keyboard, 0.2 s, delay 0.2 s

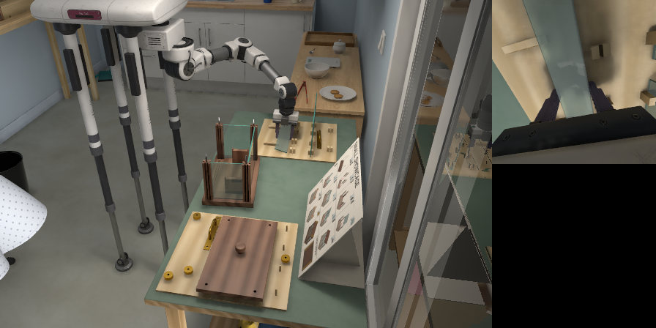R 164 944 1679, -3 100 1, 98 3 -19, 54. Base. Camera 965, -1 55 84, 100 1 0

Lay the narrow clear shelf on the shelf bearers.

> r28 x10
